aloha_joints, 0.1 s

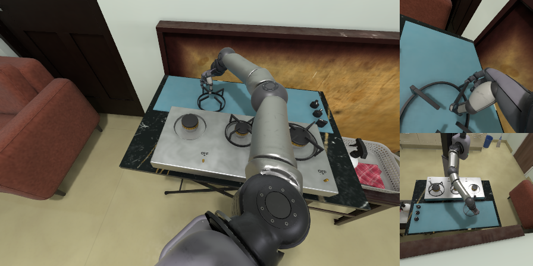R joints 91 61 74 43 -62 -55 -16, 569 -477 774, -13 18 -98, 99 -9 -15, 36, tips 13 5 104, 13 71 105, 5 37 62, -8 34 55. Torso joints 633. Base. Head -40 55. Camera 106 -49 1294, 44 -37 -82, -64 -77 0
[1.596, 1.068, 1.298, 0.757, -1.080, -0.962, -0.284, 0.45, 0.013, 0.005, 0.104, 0.013, 0.071, 0.105, 0.005, 0.037, 0.062, -0.008, 0.034, 0.055, 0.633, 0.000, 0.000, 0.000, -0.698, 0.960]

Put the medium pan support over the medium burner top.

[1.596, 1.068, 1.298, 0.757, -1.080, -0.962, -0.284, 0.24, 0.014, 0.030, 0.101, 0.015, 0.046, 0.101, 0.005, 0.037, 0.059, -0.008, 0.034, 0.053, 0.633, 0.000, 0.000, 0.000, -0.696, 0.960]
